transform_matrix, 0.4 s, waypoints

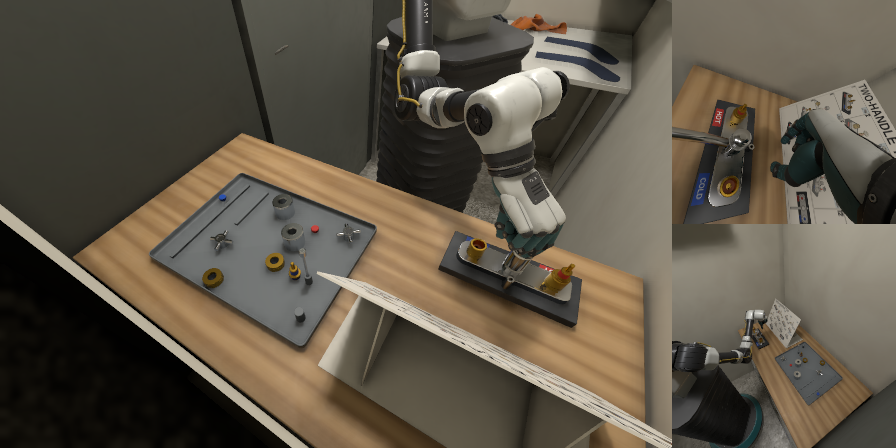R 586 -291 166, 0 0 -100, 98 20 0, 18, tips 15 23 124, 15 71 125, 6 43 73, -10 40 66, -21 39 59. Base. Camera 771 -666 589, -61 20 -76, 36 93 -4
matrix: -0.199 0.980 -0.003 0.586 0.980 0.199 0.003 -0.291 0.004 -0.003 -1.000 0.166; gripper: 0.018; thumb: 0.015 0.023 0.124; index: 0.015 0.071 0.125; middle: 0.006 0.043 0.073; ring: -0.010 0.040 0.066; little: -0.021 0.039 0.059
base: 0.000 0.000 0.000

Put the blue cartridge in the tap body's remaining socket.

matrix: -0.039 0.999 -0.011 0.515 0.999 0.039 0.004 -0.432 0.004 -0.010 -1.000 0.166; middle: 0.006 0.043 0.074
